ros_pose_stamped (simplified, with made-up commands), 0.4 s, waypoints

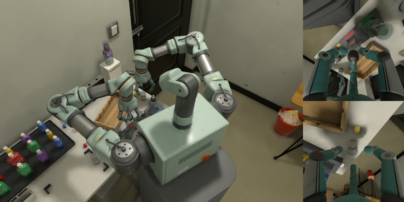R 512 -101 981, 0 0 -100, 37 -93 0, 62, tips 0 -39 147, 34 19 147, -34 19 146. L 318 80 1059, 0 0 -100, -15 99 0, 34, tips 0 25 146, 22 -13 146, -21 -12 146. Base. Camera -306 306 1958, 56 -31 -77, -51 -86 -2
right_pose: {position: {x: 0.5116, y: -0.1008, z: 0.9809}, orientation: {x: -0.982, y: -0.189, z: 0.001, w: 0.000}}
right_gripper: {position: 0.0615}
right_thumb: {thumb_x: 0.0000, thumb_y: -0.0389, thumb_z: 0.1466}
right_index: {index_x: 0.0337, index_y: 0.0194, index_z: 0.1469}
right_middle: {middle_x: -0.0336, middle_y: 0.0189, middle_z: 0.1464}
left_pose: {position: {x: 0.3177, y: 0.0799, z: 1.0587}, orientation: {x: 0.075, y: -0.997, z: 0.002, w: 0.002}}
left_gripper: {position: 0.0340}
left_thumb: {thumb_x: 0.0000, thumb_y: 0.0249, thumb_z: 0.1463}
left_index: {index_x: 0.0222, index_y: -0.0126, index_z: 0.1463}
left_middle: {middle_x: -0.0213, middle_y: -0.0124, middle_z: 0.1462}
base: {forward: 0.0000, left: 0.0000, turn_left: 0.000}

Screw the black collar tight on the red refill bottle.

right_pose: {position: {x: 0.5117, y: -0.1009, z: 0.9808}, orientation: {x: -0.982, y: -0.189, z: 0.001, w: 0.000}}
right_gripper: {position: 0.0619}
right_thumb: {thumb_x: 0.0000, thumb_y: -0.0386, thumb_z: 0.1472}
right_index: {index_x: 0.0340, index_y: 0.0195, index_z: 0.1469}
right_middle: {middle_x: -0.0338, middle_y: 0.0192, middle_z: 0.1461}
left_pose: {position: {x: 0.3175, y: 0.0791, z: 1.0583}, orientation: {x: -0.034, y: -0.999, z: 0.001, w: 0.001}}
left_gripper: {position: 0.0208}
left_thumb: {thumb_x: 0.0000, thumb_y: 0.0176, thumb_z: 0.1463}
left_index: {index_x: 0.0154, index_y: -0.0092, index_z: 0.1463}
left_middle: {middle_x: -0.0153, middle_y: -0.0092, middle_z: 0.1463}
